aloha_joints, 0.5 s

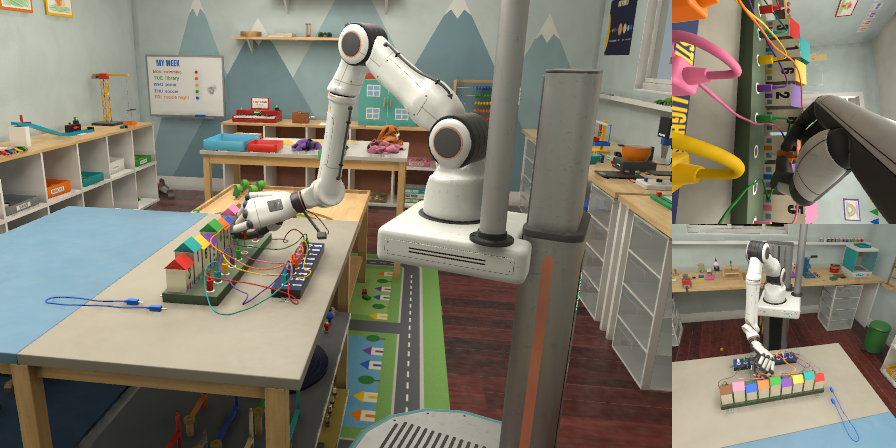R joints 13 48 122 117 72 114, 684 -1 832, 77 -16 -62, 37 90 22, 0, tips 25 50 154, 26 79 156, 9 64 88, -15 61 79, -31 59 72. Torso joints 576. Base. Camera -274 1303 1338, 43 -86 -28, -89 -45 2
[0.233, 0.834, 2.122, 2.043, 1.249, 1.993, 0.00, 0.025, 0.050, 0.154, 0.026, 0.079, 0.156, 0.009, 0.064, 0.088, -0.015, 0.061, 0.079, -0.031, 0.059, 0.072, 0.576, 0.000, 0.000, 0.000]

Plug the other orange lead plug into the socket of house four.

[0.213, 0.852, 2.115, 2.092, 1.233, 1.984, 0.00, 0.025, 0.056, 0.152, 0.027, 0.073, 0.154, 0.009, 0.063, 0.089, -0.015, 0.061, 0.079, -0.030, 0.059, 0.072, 0.576, 0.000, 0.000, 0.000]
